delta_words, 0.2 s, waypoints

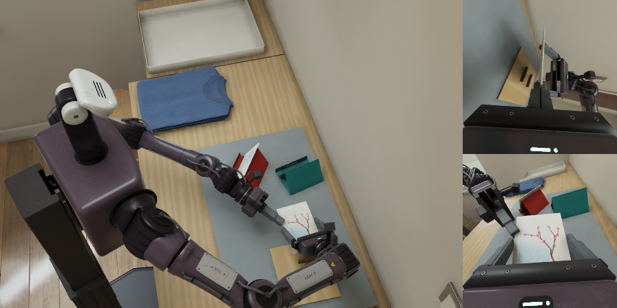R 153 1439 810, -41 40 82, 91 18 37, 104. L 88 1426 824, 78 31 -54, 25 -95 -19, 1. Base. Camera 1544, -3 79 61, 100 4 0

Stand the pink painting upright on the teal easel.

R down 1 tipaway 0 open 6 L up 1 tipaway 0 close 1 B500500500
